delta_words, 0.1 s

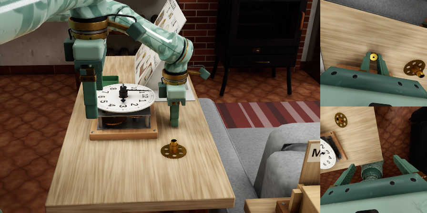R -121 303 628, 0 100 0, 7 0 -100, 110. L 46 509 913, 1 100 1, 6 1 -100, 19. Base. Camera 1304, 1 46 89, 100 -1 0

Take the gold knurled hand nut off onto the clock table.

R right 0 L down 1 close 19 B500500500
